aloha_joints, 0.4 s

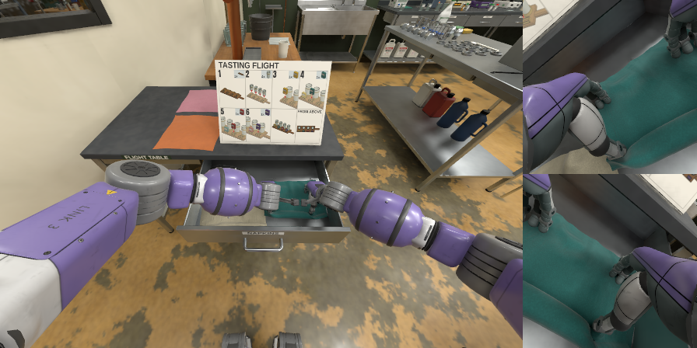R joints 60 43 -68 92 18 -53 63, 516 -191 731, -1 0 -100, 100 -1 -1, 74, tips 15 6 124, 21 97 124, 4 92 125, -13 88 122. L joints 88 10 -110 77 26 -60 97, 517 -33 731, -2 -1 -100, -100 0 2, 73, tips 15 -7 125, 21 -96 124, 4 -94 124, -13 -87 122. Torso joints 450. Base. Head 0 50. Camera 155 0 1331, 64 0 -76, 0 -100 0
[1.533, 0.180, -1.915, 1.352, 0.462, -1.055, 1.701, 0.76, 0.015, -0.007, 0.125, 0.021, -0.096, 0.124, 0.004, -0.094, 0.124, -0.013, -0.087, 0.122, 1.044, 0.758, -1.193, 1.612, 0.315, -0.919, 1.102, 0.77, 0.015, 0.006, 0.124, 0.021, 0.097, 0.124, 0.004, 0.092, 0.125, -0.013, 0.088, 0.122, 0.450, 0.000, 0.000, 0.000, -0.001, 0.871]

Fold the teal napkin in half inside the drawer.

[1.530, 0.184, -1.915, 1.363, 0.457, -1.060, 1.705, 1.00, 0.015, 0.012, 0.123, 0.021, -0.106, 0.124, 0.004, -0.110, 0.124, -0.013, -0.107, 0.121, 1.038, 0.762, -1.193, 1.620, 0.313, -0.923, 1.106, 1.00, 0.015, -0.013, 0.122, 0.021, 0.106, 0.124, 0.005, 0.117, 0.123, -0.013, 0.107, 0.121, 0.450, 0.000, 0.000, 0.000, -0.002, 0.871]
